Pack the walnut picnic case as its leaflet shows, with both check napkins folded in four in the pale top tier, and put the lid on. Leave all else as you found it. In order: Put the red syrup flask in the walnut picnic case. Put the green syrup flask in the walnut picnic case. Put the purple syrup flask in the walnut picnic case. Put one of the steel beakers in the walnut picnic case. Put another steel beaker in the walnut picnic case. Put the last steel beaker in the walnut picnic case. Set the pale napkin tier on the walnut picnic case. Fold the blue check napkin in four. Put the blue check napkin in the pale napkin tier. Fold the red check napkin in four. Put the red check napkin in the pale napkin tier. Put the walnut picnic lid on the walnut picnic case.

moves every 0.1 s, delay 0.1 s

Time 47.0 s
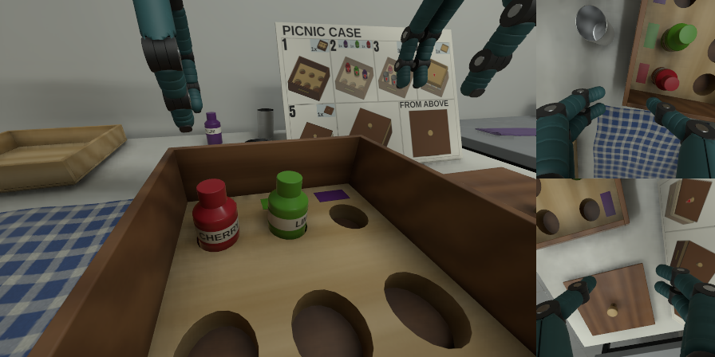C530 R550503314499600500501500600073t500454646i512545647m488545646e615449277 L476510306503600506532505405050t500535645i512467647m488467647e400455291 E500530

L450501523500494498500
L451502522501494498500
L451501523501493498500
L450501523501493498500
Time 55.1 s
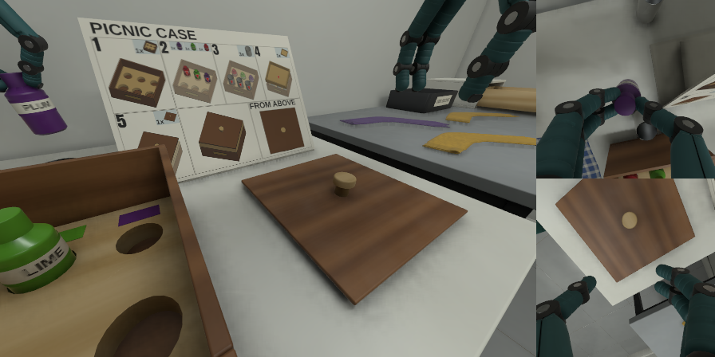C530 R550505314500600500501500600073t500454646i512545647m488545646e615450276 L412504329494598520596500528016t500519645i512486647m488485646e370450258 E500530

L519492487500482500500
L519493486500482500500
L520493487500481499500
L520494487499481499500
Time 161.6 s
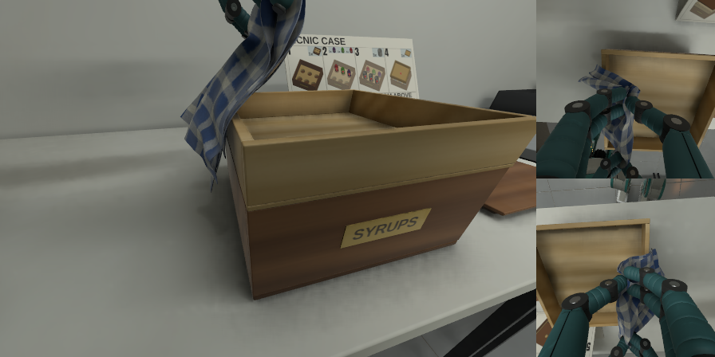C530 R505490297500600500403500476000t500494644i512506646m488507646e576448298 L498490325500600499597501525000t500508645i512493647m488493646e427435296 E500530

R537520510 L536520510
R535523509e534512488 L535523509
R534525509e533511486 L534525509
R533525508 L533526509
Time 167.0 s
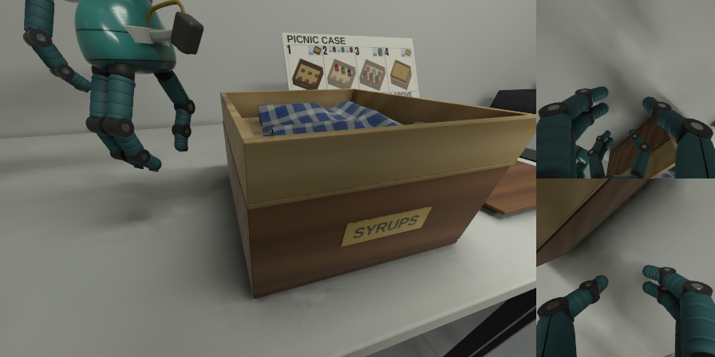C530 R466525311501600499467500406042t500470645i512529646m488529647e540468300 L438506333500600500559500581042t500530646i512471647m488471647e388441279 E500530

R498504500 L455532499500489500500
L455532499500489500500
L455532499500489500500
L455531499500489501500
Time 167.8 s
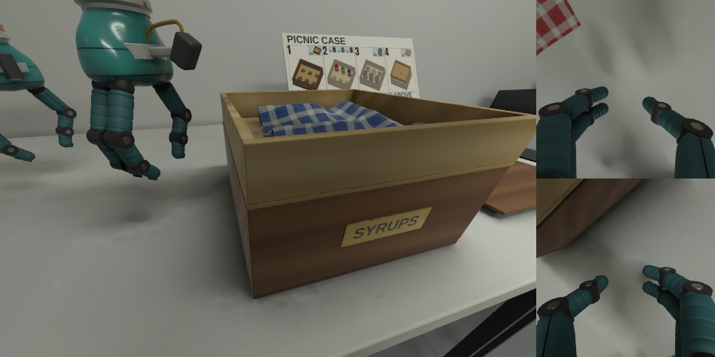C530 R465527312500600500469500405042t500470645i512529646m488529647e539470299 L403531332501600500532500595042t500530646i512471647m488471647e375451267 E500530

hold
L500500500
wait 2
L500500500
B500502503
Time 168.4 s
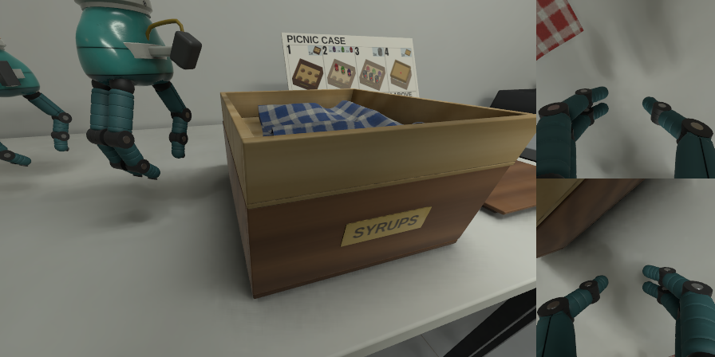C530 R465527312500600500469500405042t500470645i512529646m488529647e539470299 L401532332501600500531500595042t500530646i512471647m488471647e374451266 E500530

B502506512
B503512524
B505519537
B506525547
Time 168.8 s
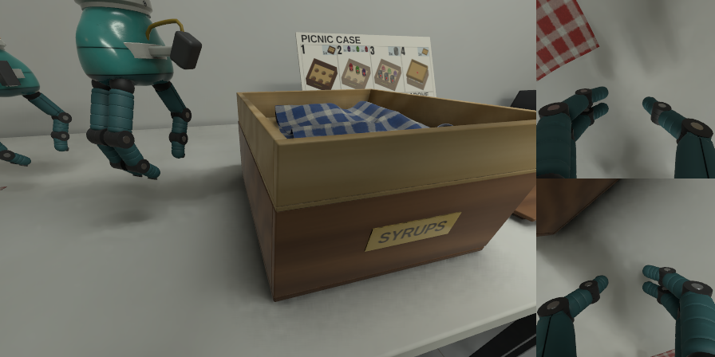C530 R465527312500600500469500405042t500470645i512529646m488529647e541470299 L401532332500600500531500595042t500530646i512471647m488471647e376451268 E500530

B506530556
B506533562
B507534566
B507534567
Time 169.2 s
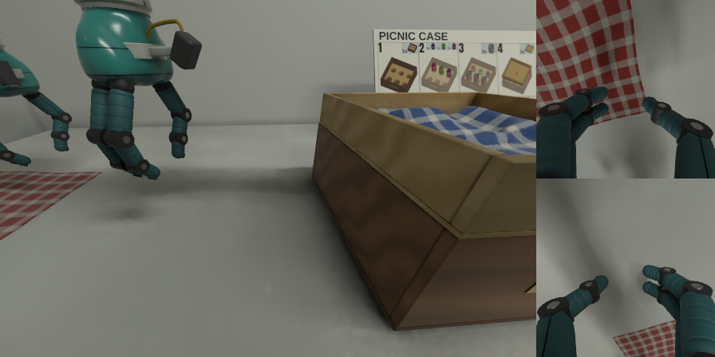C530 R465527312500600500469500405042t500470645i512529646m488529647e543470298 L401532332501600500531500595042t500530646i512471647m488471647e378451269 E500530

B507534566
B507532562
B506528555
B505524546
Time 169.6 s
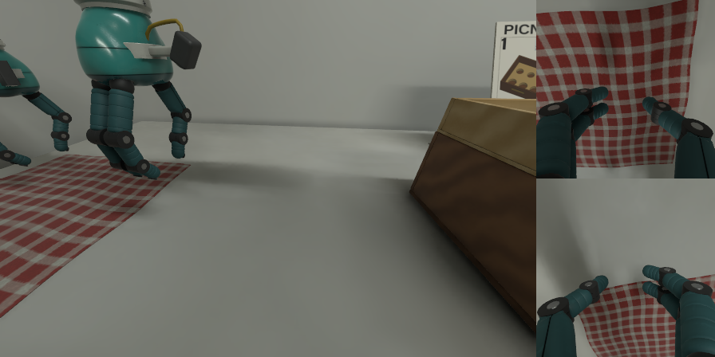C530 R465527312500600500469500405042t500470645i512529646m488529647e543470298 L401532332501600500531500595042t500530646i512471647m488471647e377451268 E500530

B504518536
B503512524
B501505511
hold
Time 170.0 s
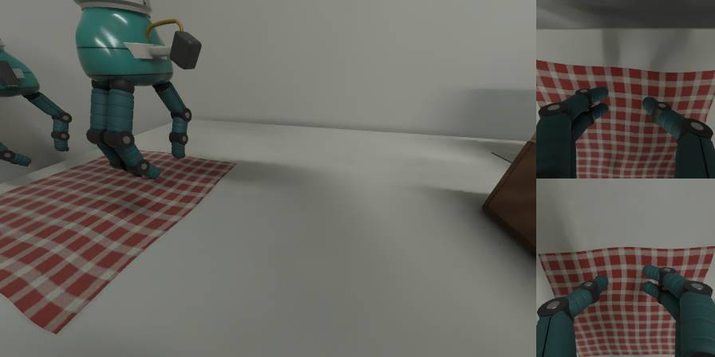C530 R465527312500600500469500405042t500470645i512529646m488529647e540470299 L401532332501600500531499595042t500530646i512471647m488471647e375451266 E500530

hold
hold
hold
R497512499 L496508497500501500500
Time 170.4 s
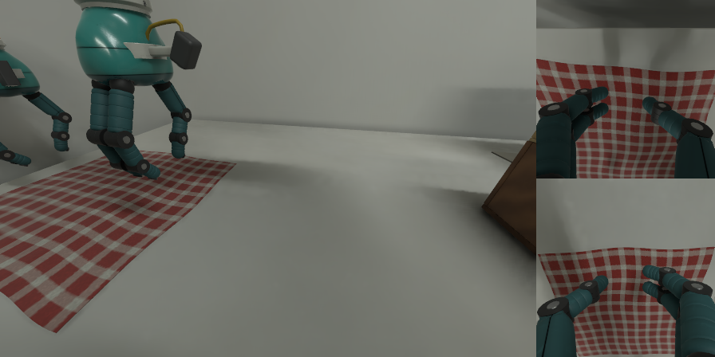C530 R465527312500600500469500405042t500470645i512529646m488529647e539470299 L401532332501600500531500595042t500530646i512471647m488471647e374451266 E500530

R496523497500501500500 L493516494500502501500
R496530497 L494521494
R497530498 L497521497
R499524499 L499516499
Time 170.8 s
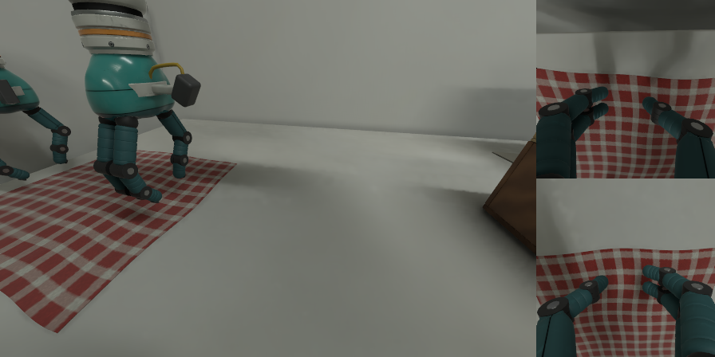C530 R464537311500600500468500405042t500470645i512529646m488529647e538474299 L399539330500600500532500595042t500530646i512471647m488471647e373452266 E500530

R499516499 L500510500
R499511499 L501507501
R500509500 L501507500
R499505501 L502504499
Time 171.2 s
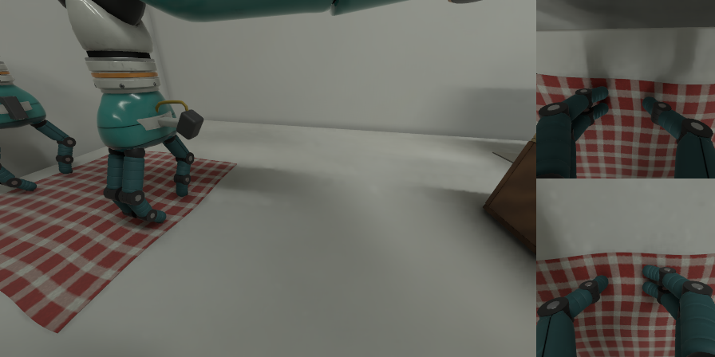C530 R463544310500600500468500405042t500470645i512529646m488529647e537479298 L399544331500600500532500595042t500530646i512471647m488471647e374455267 E500530

R497503502 L503503499
hold
Ri500501501
hold
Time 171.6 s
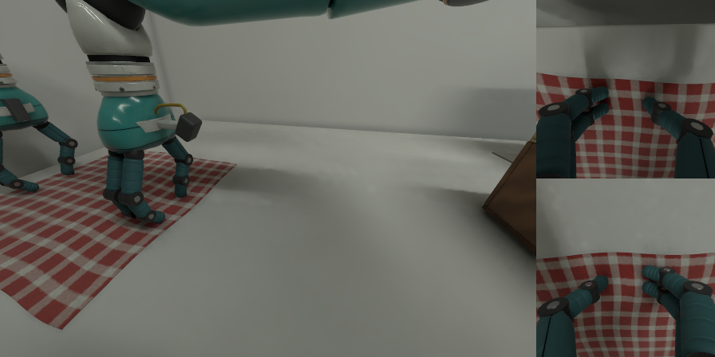C530 R462544311500600500468500405041t500470645i512528646m488528646e536480297 L400544330500600500532500595041t500530646i512471646m488471647e374455267 E500530

Rm500501501
R500503501500501500500 Lt500501500
Ri500502501
R500504501499500500500 L501503500
Rm500502500 L501504500
hold
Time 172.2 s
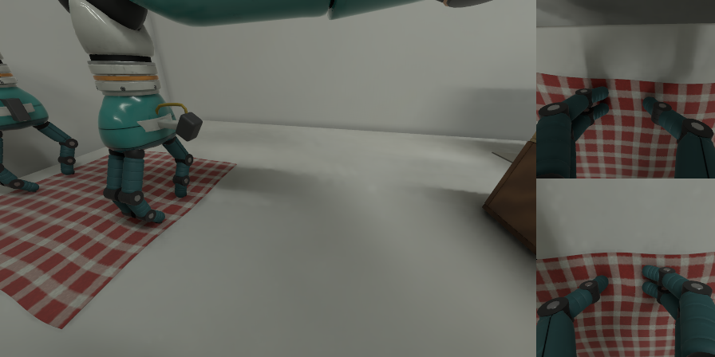C530 R462544311499600499468499405041t500470645i512528646m488529647e536480297 L400544330500600500532500595042t500530646i512471646m488471647e374455267 E500530

hold
Rt500504500i500495500m500495500 Lt500495500i500505500m500505500
Rm500495500
Rt500504500m500495500 Lt500495500
Rt500504500i500495500m500495500 Lt500495500i500504500m500505500
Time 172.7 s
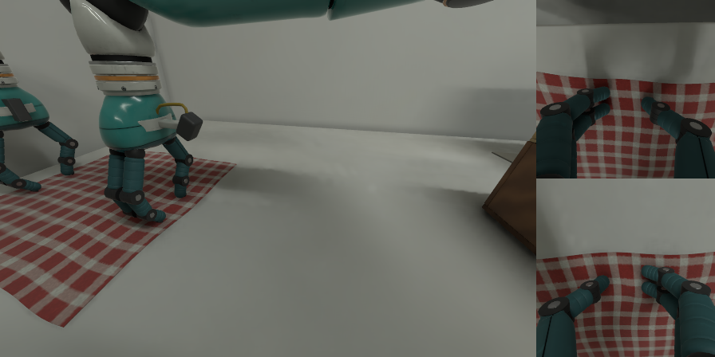C530 R462544311499600499468499405038t500472645i512526646m488526646e536480297 L400544331500600500532500595036t500527645i512474646m488474646e374455267 E500530

Rt500504500i500496500m500495500 L499504499t500495500i500504500
Rt500504500i500496500m500495500 Lt500495500i500504500m500504500
Rt500504500i500496500m500496500 Lt500495500i500504500m500504500
Rt500504500i500496500m500496500 Lt500496500i500504500m500504500
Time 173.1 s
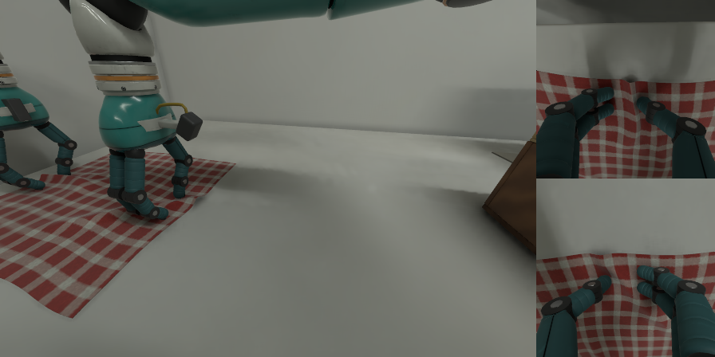C530 R462544311499600499468499405030t500474645i512521646m488521646e536480297 L400544331500600501532500595026t500522645i512478646m488479646e374455267 E500530

R500504499t500505500i500496500m500496500 L499505499t500496501i500504501m500504501
Ri500496500m500496500 Lt500496501i500503501m500504501
Rt500505500i500496500m500496500 Lt500496500i500504500m500504500
Rt500505500i500496500m500496500 L499505499t500495500i500505500m500505500
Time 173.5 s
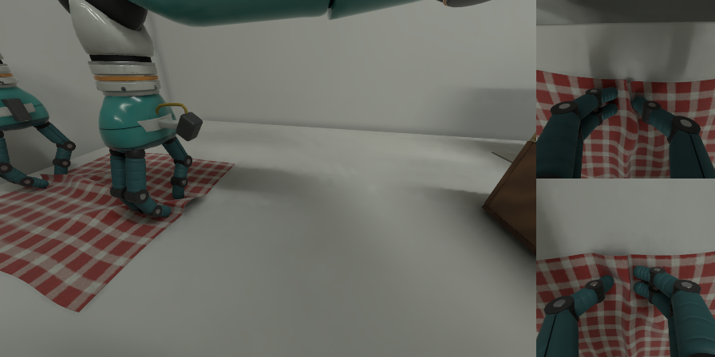C530 R462544311499600500468499405023t500477645i512517646m488517646e536480297 L400544331500600501532499595016t500517646i512483646m488483646e374455267 E500530

Rm500496500 Lt500495500m500505500
Rt500505500i500496500m500496500 L499504499t500496500i500504500
Rt500505500m500496500 Li500505500m500505500
Rt500505500i500496501m500496500 Lt500501500m500505500
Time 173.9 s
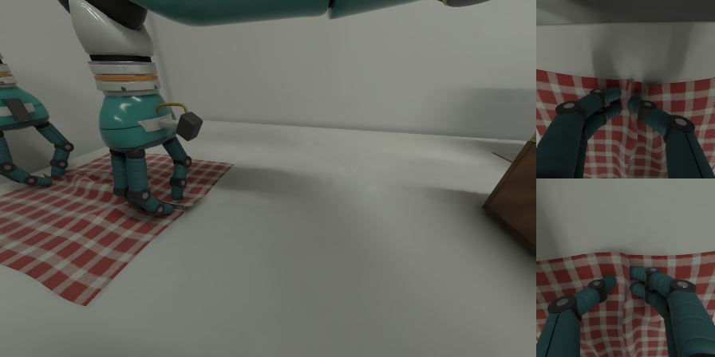C530 R462544311499600500468500405015t500480646i512513646m488512646e536480297 L400544331500600501532499595007t500512646i512487646m488488647e374455267 E500530

Rt500505500i500496501m500496500 Li500505500m500505500
Rt500505500i500496500m500495500 L499505499i500505500m500505500
R500505499t500505500i500495500m500495500 Li500505500m500505500
Rt500505500i500495500m500495500 Li500505500m500506500
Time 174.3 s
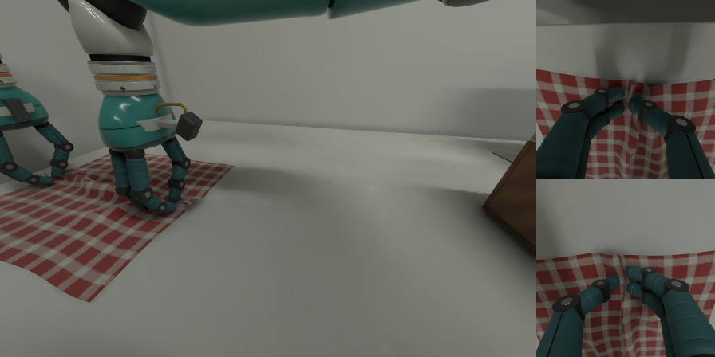C530 R462544311499600500468499405006t500484646i512508646m488508646e536480298 L400544330500600501532499595005t500514646i512491647m488492647e374455267 E500530

Rt500506500i500495500m500495500 L499504500i500505500m500506500
R500505499t500506500i500495500m500495500 Li500505500m500506500
R500504499t500506500i500496500 Lt500493498i500504498m500504498
Rt500507499 L499505500t500481491i500512493m500512493
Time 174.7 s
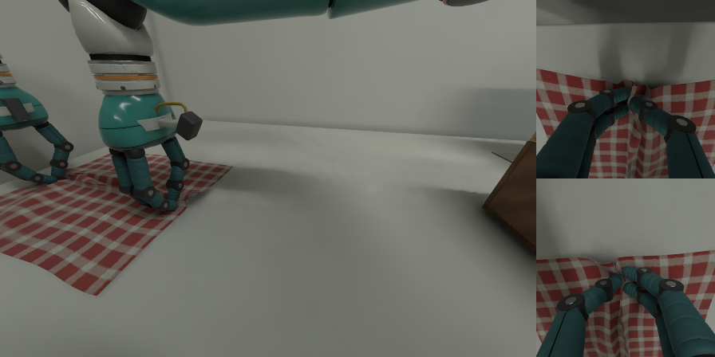C530 R462544311499600500468500405000t500487646i512503647m488503647e536480298 L400544330500600500532500595000t500514646i512497647m488498647e374455267 E500530

Rt500508499 Lt500472484i500520488m500519488
Rt500509496i500494497m500493497 Lt500471483i500522487m500520488
Rt500520490i500485493m500484492 Lt500473484
R500504498t500530482i500477487m500476486 L499504499
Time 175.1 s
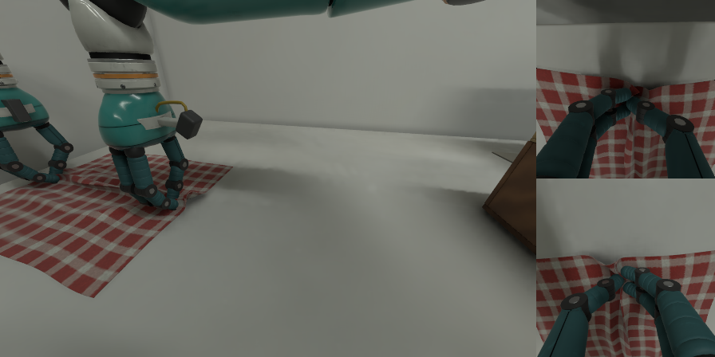C530 R462543311499600500468500405000t500489647i512502647m488503648e536480297 L400544331500600501532499595000t500509644i512499645m488500645e374455267 E500530

Rt500532479i500476485m500474484
hold
Rm500475485
Rt500531480i500477486
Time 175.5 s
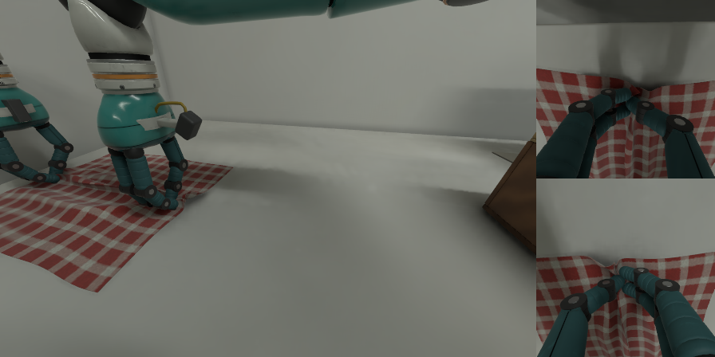C530 R462544311499600499468499405000t500490646i512500646m488502647e536480297 L400544331500600501532499595000t500509644i512499645m488500645e374455267 E500530

hold
R501496500 L499497500
R501484501 L500484501
R501468502500501499500 L501467503
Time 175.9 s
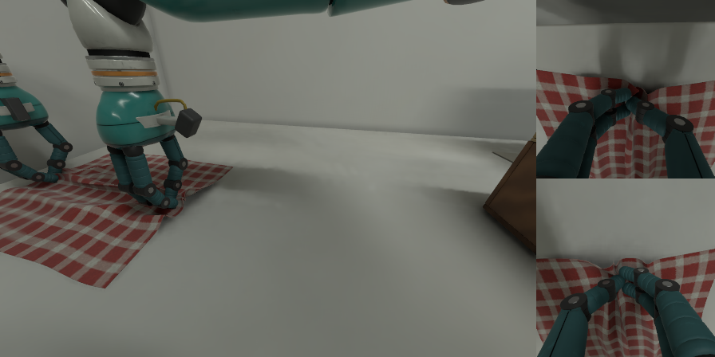C530 R463542311499600499468499405000t500490646i512500646m488502647e536479297 L400543330500600500532500595000t500509644i512499645m488500645e374455267 E500530

R501455502 L501455503
R501450502 L501450503
R501450501 L501449504499500500500
R504451500500500499500e502470501 L504450503
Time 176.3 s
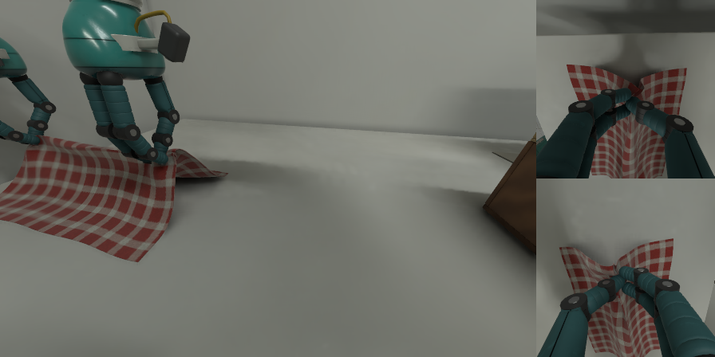C530 R463523312500600499467499405000t500491646i512500646m488502647e536470299 L400523332500600501532500595000t500509644i512499645m488500645e373449264 E500530

R510452499501500499500 L510452500
R520459493 L520459494499499500500
R532471487500499500500 L532471487e504488500
R541483483e542487506 L542483482499499500500e504489501
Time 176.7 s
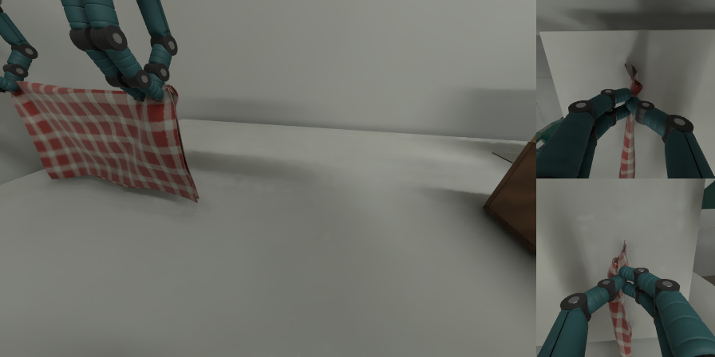C530 R469504309500600500468500405000t500491646i512500646m488502647e540459300 L407504330500600500532500595000t500509644i512499645m488500645e374444263 E500530

R546493481499499499500e547486504 L545492479500498500500
R547499480499498499500e547492501 L546499477
R547501479 L546501477499499499500
R547500479499499500500 L547500477499498499500
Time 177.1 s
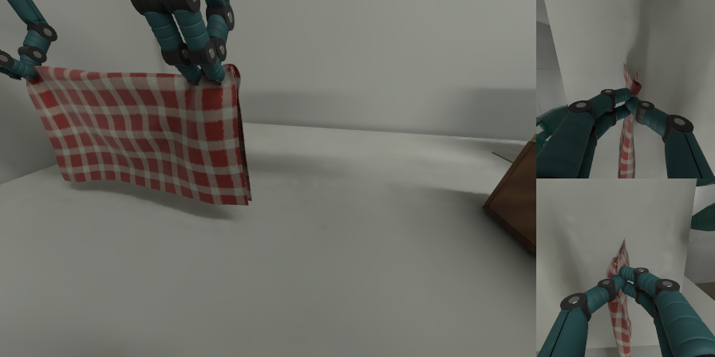C530 R489500301500600501470501405000t500491646i512500646m488502647e560454301 L426501320499600500530500595000t500509644i512499645m488500645e376440264 E500530

R547501480499498500500 L547501477
R546500480 L545500478500499499500
R543500481499499499500 L543500478500499499500
R536500484499499499500 L536500481e517492515
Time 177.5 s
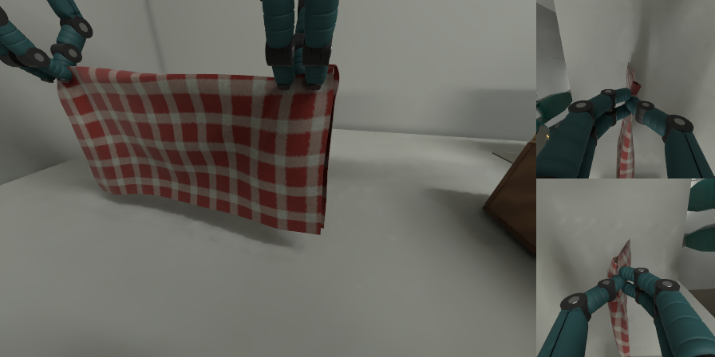C530 R509501292500600501472501404000t500491646i512500646m488502647e580456298 L445501310500600500528500596000t500509644i512499645m488500645e381439270 E500530

R527500488 L526500486499499500500e514493512
R516500493 L516500492
R506500497
hold
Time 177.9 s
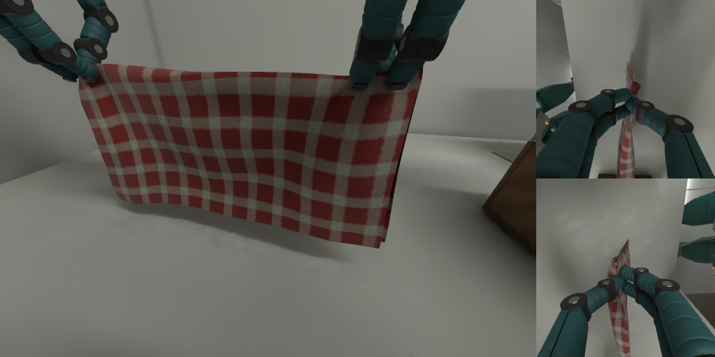C530 R519500287500600500473500404000t500491646i512500646m488502647e592456294 L455501305500600499527501596000t500509644i512498645m488500645e387436276 E500530

hold
L500500500
hold
hold
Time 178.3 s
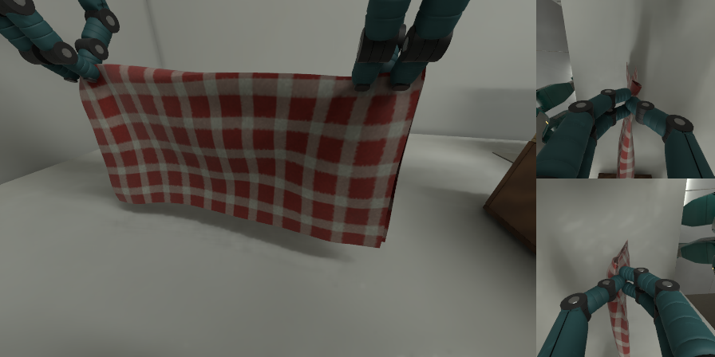C530 R519500287500600500473500404000t500491646i512500646m488502647e592456294 L455501305500600499527501596000t500509644i512498645m488500645e387436276 E500530

L501501500
hold
L501500500
hold
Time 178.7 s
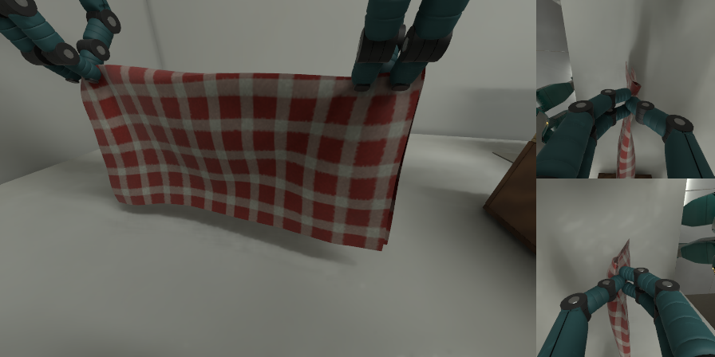C530 R519500287500600500473500404000t500491646i512500646m488502647e592456294 L456501305500600499527501596000t500509644i512498645m488500645e387436276 E500530

hold
hold
hold
R502512507 L502512507
R503524515e506512498 L504524515
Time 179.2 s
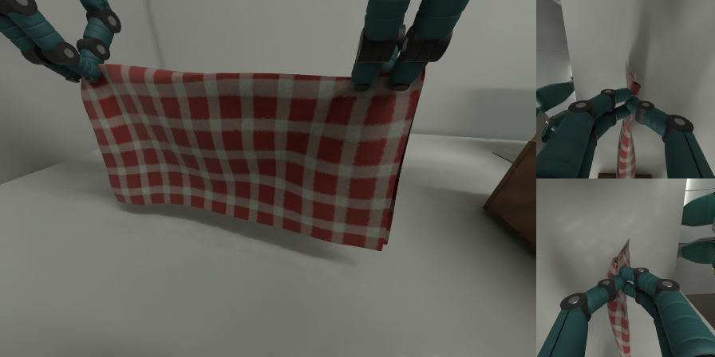C530 R519500287500600500473500404000t500491646i512500646m488502647e592456294 L456501305500600499527501596000t500509644i512498645m488500645e387436276 E500530

R506530523 L505530523
R508529530 L507529530
R510527535 L509526535
R510522538 L510522538
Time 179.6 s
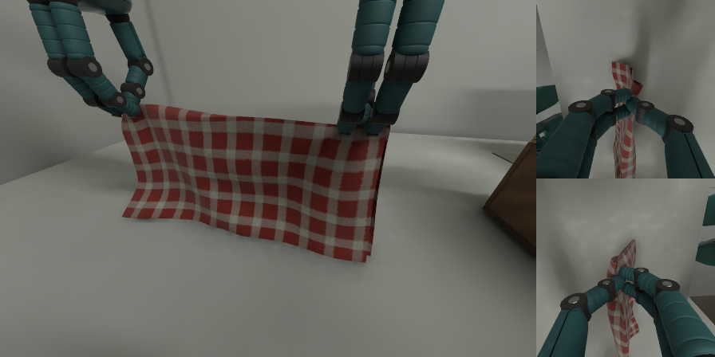C530 R521512296501600499473499404000t500491646i512500646m488502647e595463293 L458512314500600499527501596000t500509644i512498645m488500645e392442282 E500530

R510519539 L510519539
R510519540 L510519540
R510521539 L510521539
R510524537 L509524537e525515516
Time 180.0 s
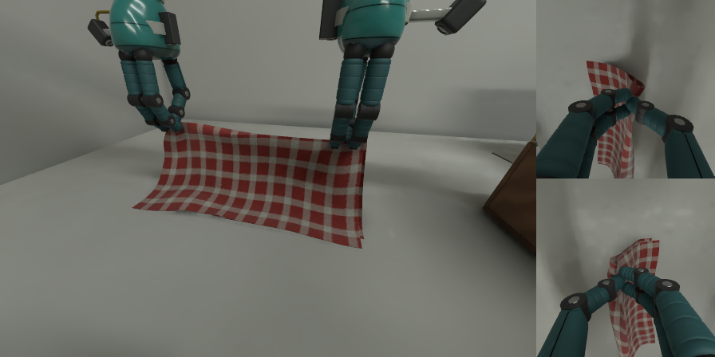C530 R526521313500600499473499404000t500491646i512500646m488502647e597468292 L463521331500600498527502596000t500509644i512498645m488500645e402449291 E500530

R510527535 L509526535
R509528534 L509528534
R508529533 L508529533
R508528531 L507528530
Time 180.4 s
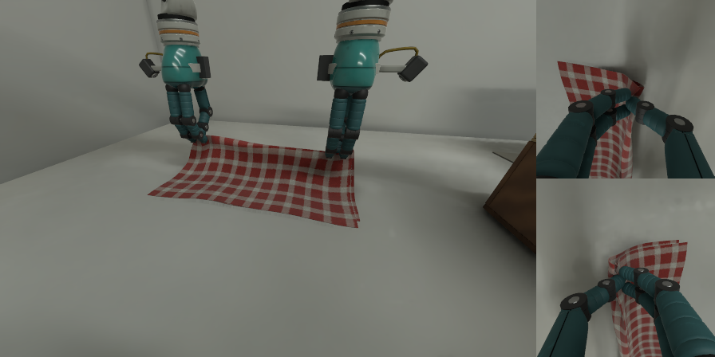C530 R530532329500600499473499404000t500491646i512500646m488502647e595474293 L467532347500600498527502596000t500509644i512498645m488500645e414457298 E500530

R506523524e491507503 L506522524
R504516517 L504516517
R502507509 L502508509
R501502502501500499500
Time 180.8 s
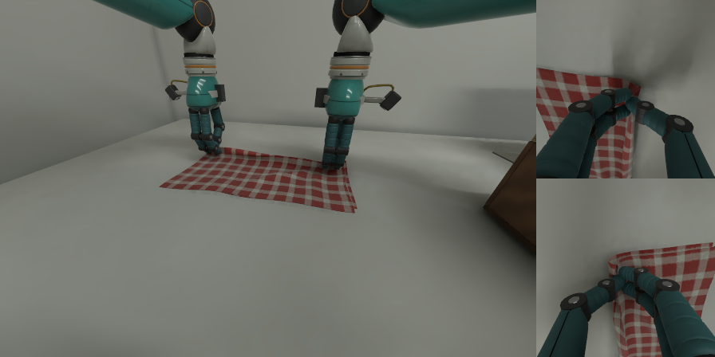C530 R533542340500600499473499404000t500491646i512500646m488502647e591477294 L470542357500600498527501596000t500509644i512498645m488500645e424465301 E500530

hold
hold
hold
hold
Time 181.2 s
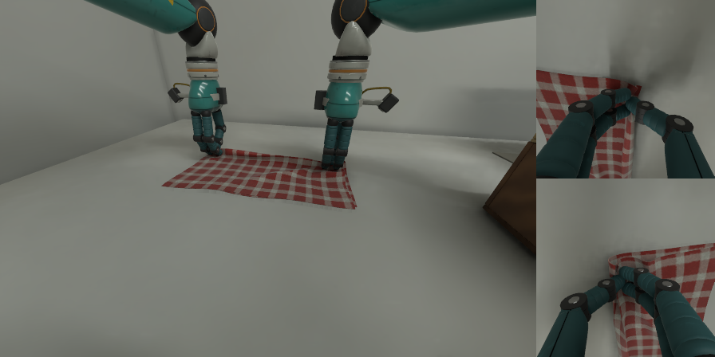C530 R533543340501600500473500404000t500491646i512500646m488502647e591478294 L470543358500600499527501596000t500509644i512498645m488500645e425466302 E500530

R501501500
hold
R501500500
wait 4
R500499500t500524485i500484490m500482489 L500499500t500480488i500514491m500513491
Rt500504495i500504498m500503497 Lt500498497i500495499m500494499
R500499500t500485499i500524500m500520499 L500499500t500516501i500478501m500478501
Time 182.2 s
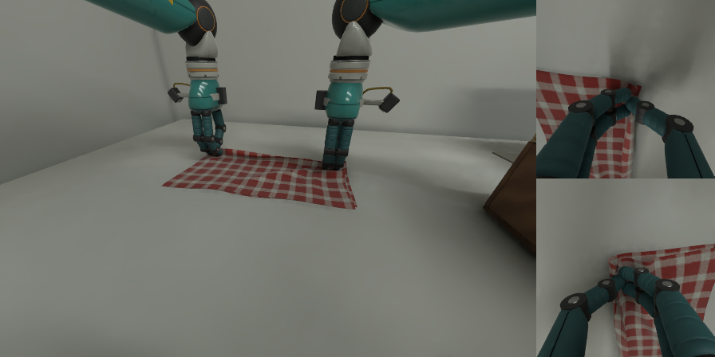C530 R533542340501600500473500404000t500491646i512500646m488502647e591478294 L470542358500600499527501596000t500509644i512498645m488500645e425466302 E500530

R500499500t500479500i500522500m500522500 L500499500t500522502i500476501m500476501
R500498500t500479502i500524501m500524501 L500498500t500520503i500478502m500477502
Rt500490501i500513501m500513501 Lt500510501i500489501m500487501
R500497500 L500497500t500503500i500495500m500494500
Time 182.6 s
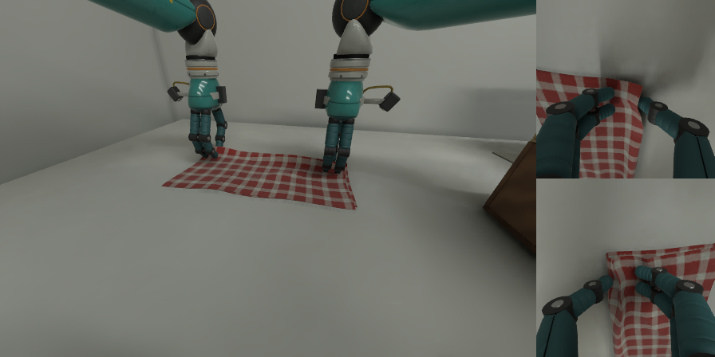C530 R533542340501600500473500404033t500473645i512522646m488523646e591477294 L470542358500600499527501596034t500527645i512476646m488476646e425465301 E500530

R500486500i500502500 L500486500
R498475499 L501475499500501500500
R490475492500506501500 L502475494500506500500
R481483484500512500500 L502483488500512500500
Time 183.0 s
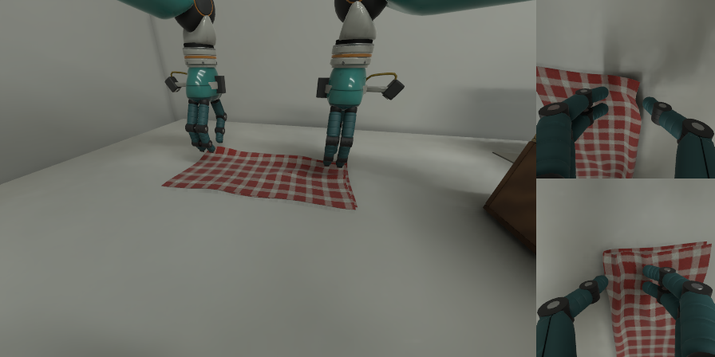C530 R533536340501600500473500404042t500469646i512529647m488529647e592474294 L470536358500600499527501596042t500530645i512471647m488471646e424462301 E500530

R475492479500516500500 L502492484500516500500
R472497477500518500500 L502498483500518500500
R471500476499519501500 L503500482500519500500
R470500476499519501500 L503500482500519500500
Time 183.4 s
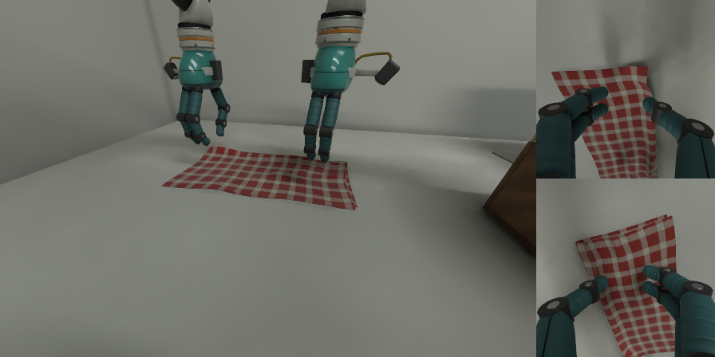C530 R523532332501600500452501412042t500469646i512529646m488529647e588474296 L471532352500600500548500588042t500530645i512471647m488471646e419458300 E500530

R471500476500519500500e483501506 L503500482500519500500
R471500476500519500500e482500506 L503501482499519500500
R471500476499519501500 L503500482499519500500
R471500476499519501500 L503500482500519500500
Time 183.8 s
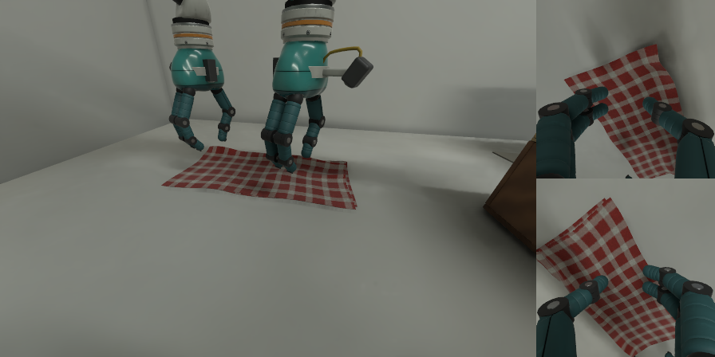C530 R510531322501600500429500429042t500469646i512529646m488529647e581475298 L472531344500600500571500571042t500530645i512471647m488471646e415457299 E500530

R471500476500519500500 L503500482500519500500
R471500475500519500500 L502501482500519500500
R471500475500519500500 L502501482500519500500e494495497
R471500476500520500500 L503501482500519500500
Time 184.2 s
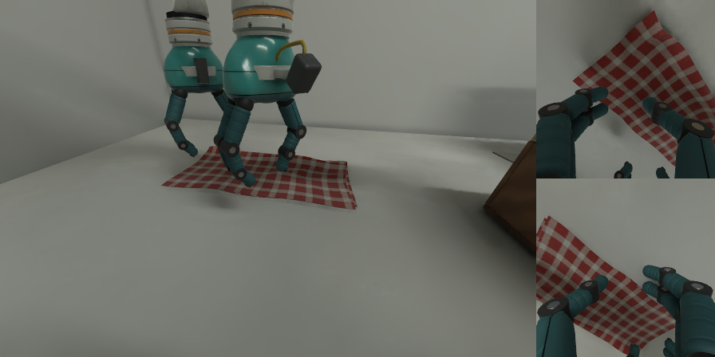C530 R498531311500600500412500452042t500469646i512529646m488529647e571477300 L473531336500600500588500548042t500530645i512471647m488471646e411457297 E500530

R471500476499520501500 L503499483500519500500
R471500476499519501500 L503500483499519500500
R472500477500518500500 L503500483499518500500
R474500478500517500500 L503500483500517500500
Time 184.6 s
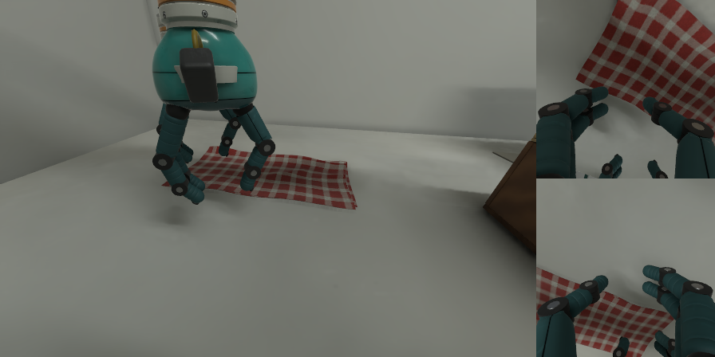C530 R485531301500600500402500479042t500469646i512529646m488529647e560479301 L474532328500600500598500520042t500530645i512471647m488471646e409455296 E500530

R479500483500514501500 L502500487500513500500
R486500489500509501500 L501500491500509500500
R493500494500505500500
L501500499
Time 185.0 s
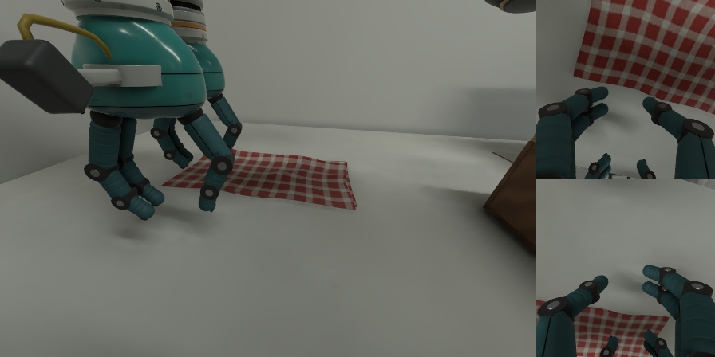C530 R476531294500600500400500499042t500469646i512529646m488529647e550480300 L475532323500600500600500500042t500530645i512471647m488471646e408455296 E500530

hold
hold
B501500499
L500500500500501500500 B507502489
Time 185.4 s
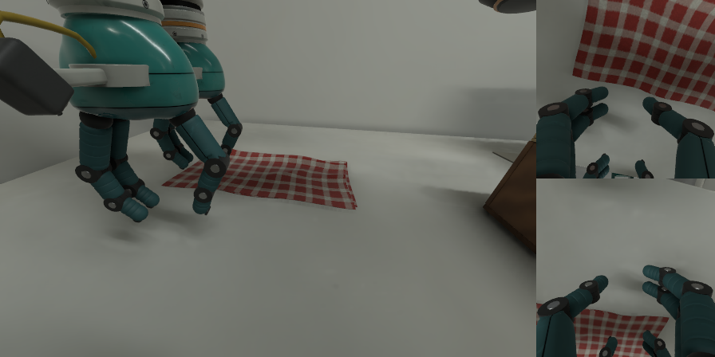C530 R475531293500600500400500501042t500469646i512529646m488529647e549480300 L475532322500600500600500500042t500530645i512471647m488471646e408455295 E500530

B517505472
B529508455
B538511444
B541512440
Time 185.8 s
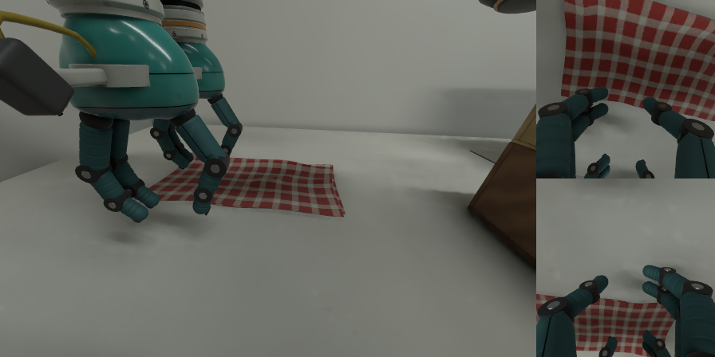C530 R475531293500600500400500501042t500469646i512529646m488529647e548480299 L475531322500600501600500499042t500530645i512471647m488471646e406455292 E500530

B537510444
B529508456
B517505473
hold
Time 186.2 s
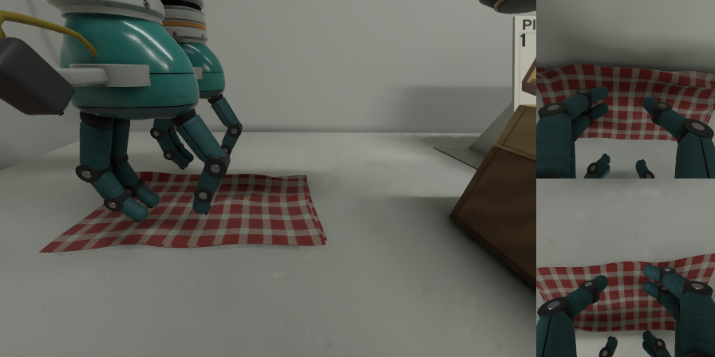C531 R475531293500600500400500501042t500469646i512529646m488529647e549480299 L475532322500600500600500499042t500530645i512471647m488471646e407455293 E500530

hold
hold
hold
hold
